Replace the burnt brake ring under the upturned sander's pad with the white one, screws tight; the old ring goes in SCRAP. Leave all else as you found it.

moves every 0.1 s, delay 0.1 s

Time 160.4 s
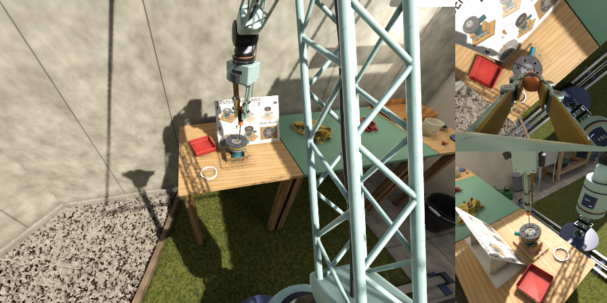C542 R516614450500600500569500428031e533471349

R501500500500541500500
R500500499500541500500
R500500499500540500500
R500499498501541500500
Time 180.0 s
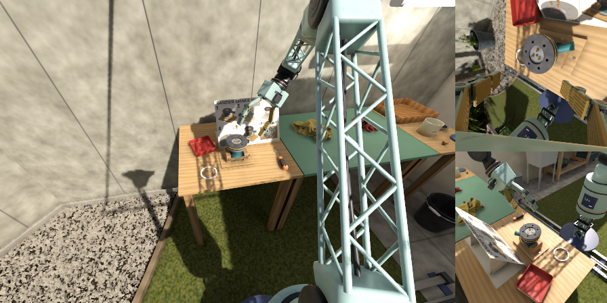C542 R529635446452579463578558524143e563503381

R481504505519475488500
R481504505520475488500
R481505504520476488500
R481504504521476488500
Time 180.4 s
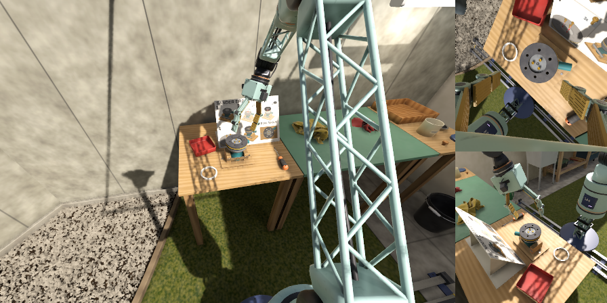C542 R521637448477594474568535564143e546493374

R482507505520477488500
R484510504518479489500
R488516503513485492500
R492522501509491495500
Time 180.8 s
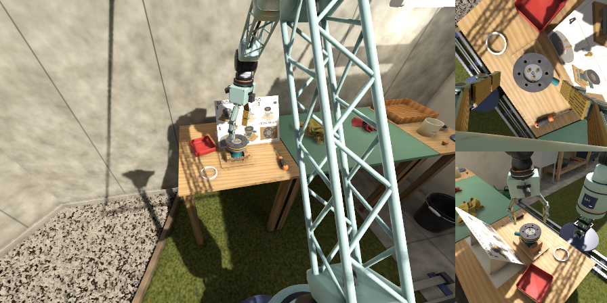C542 R514640451497600494546506589143e532484364

R497521500
R499515499
R500507499
hold
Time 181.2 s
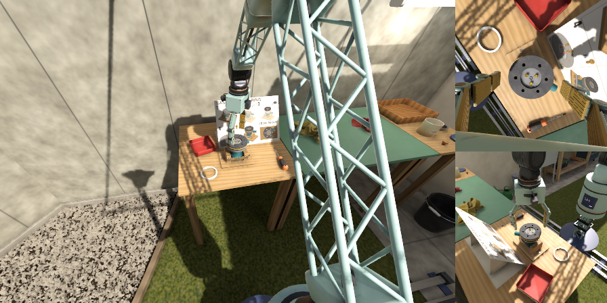C542 R512648451500600500541500591143e528485364

R500500499500500500500
hold
R500502500500500500496
R500506500
